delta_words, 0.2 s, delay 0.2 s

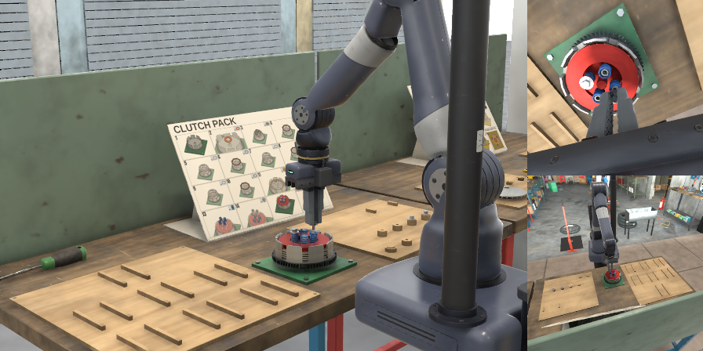R 97 454 1516, 0 100 0, 85 0 53, 9. Base. Camera 1422, 0 23 97, 100 2 0

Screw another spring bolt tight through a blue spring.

R right 1 down 14 close 8 B500500500
